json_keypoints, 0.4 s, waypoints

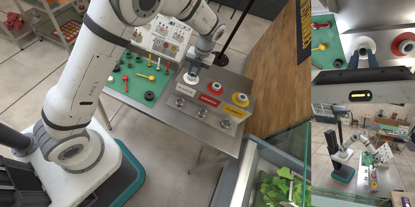R 630 -58 167, 0 0 -100, 32 -95 1, 24. Base. Camera 124 -259 687, 41 32 -85, 72 -69 9
{"arm": {"points": [629.4, -57.5, 287.1, 622.8, -37.4, 167.0, 636.9, -78.7, 167.2]}, "base": [0.0, 0.0, 0.000]}

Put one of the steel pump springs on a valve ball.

{"arm": {"points": [627.1, -50.0, 300.2, 620.5, -30.0, 180.1, 634.6, -71.3, 180.4]}}
